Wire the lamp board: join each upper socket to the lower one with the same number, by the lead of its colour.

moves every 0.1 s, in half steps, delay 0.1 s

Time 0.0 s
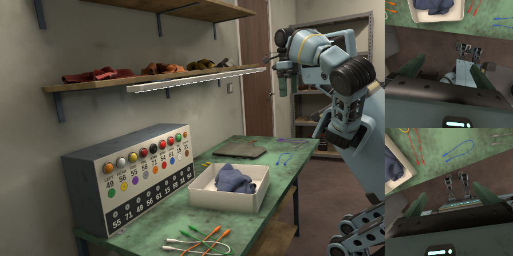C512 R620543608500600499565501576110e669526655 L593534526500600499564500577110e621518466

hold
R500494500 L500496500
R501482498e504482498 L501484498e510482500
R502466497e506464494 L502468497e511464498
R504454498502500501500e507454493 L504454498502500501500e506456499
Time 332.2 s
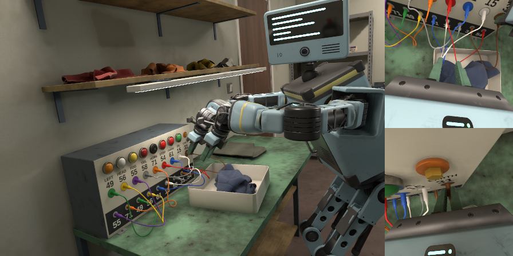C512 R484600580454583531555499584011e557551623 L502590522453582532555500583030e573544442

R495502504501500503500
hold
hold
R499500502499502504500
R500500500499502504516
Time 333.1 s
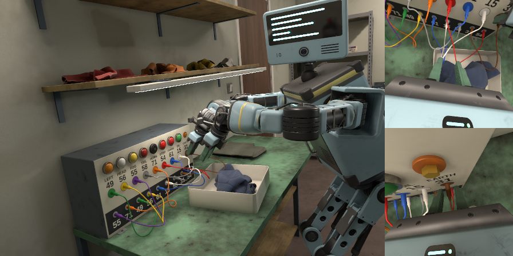C512 R484600580452582531555500583027e557552624 L502590522453582532555500583030e573545442

hold
R509490494
R522478486
R542462473498500499500
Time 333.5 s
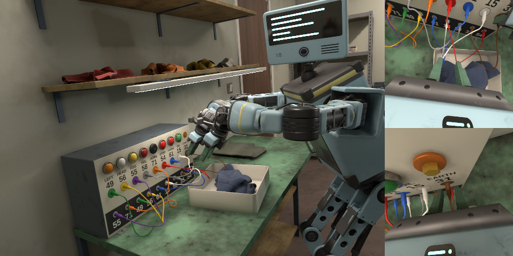C512 R485599579452582532555500583027e557550624 L502590522453582532555500583030e573545442

R560452461498500496500
R574456451497500493500e501470488
R584470443496500492500
R595480439495500489500
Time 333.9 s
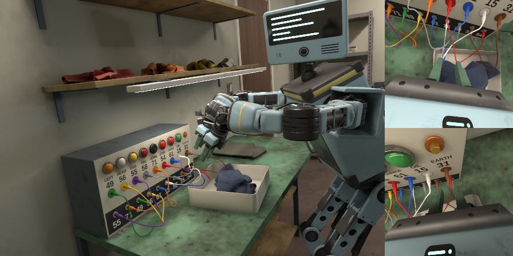C512 R499590570455584530555500583027e557545622 L502590522453582532555500583030e573545442

R600484435492498487533e502480475
R595486439492498487500e505460472
R583488445493500488500e507454471
R561494459497500491500e507466476
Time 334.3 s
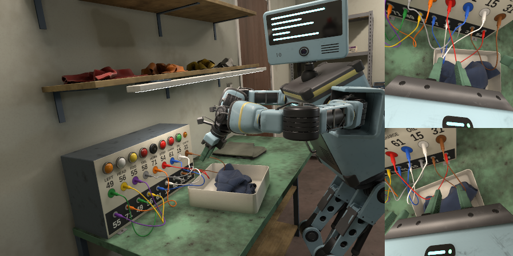C512 R517587558460588525554501584045e558541619 L502590522452582532555500583030e573544442

R537494474497500493500e506476485
R517500490
R505498496
hold
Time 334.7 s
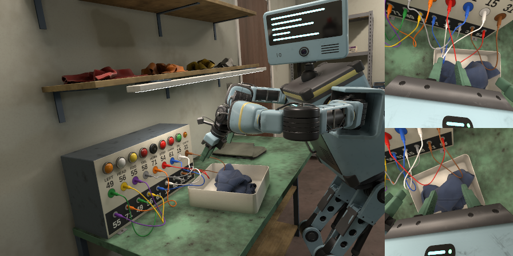C512 R526586552465591523555500584060e559536615 L502590522453582532555500583030e573545442

hold
hold
hold
hold
